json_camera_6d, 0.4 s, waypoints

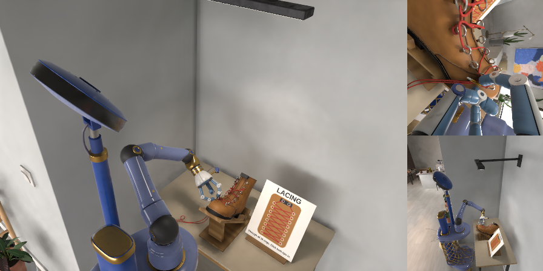R 61 302 1584, 56 80 -21, -16 -15 -98, 23, tips 0 27 98, 14 8 132, -13 8 132. Base. Camera 2174, 2 -82 -57
{"arm": {"position": [0.061, 0.302, 1.584], "rotation": [0.814, -0.579, -0.041, -0.156, -0.151, -0.976], "gripper": 0.023, "thumb": [0.000, 0.027, 0.098], "index": [0.014, 0.008, 0.132], "middle": [-0.013, 0.008, 0.132]}, "base": [0.000, 0.000, 0.000]}

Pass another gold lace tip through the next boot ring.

{"arm": {"position": [0.061, 0.302, 1.584], "rotation": [0.814, -0.580, -0.041, -0.156, -0.150, -0.976], "gripper": 0.016, "thumb": [0.000, 0.027, 0.098], "index": [0.008, 0.004, 0.132], "middle": [-0.008, 0.005, 0.134]}, "base": [0.000, 0.000, 0.000]}
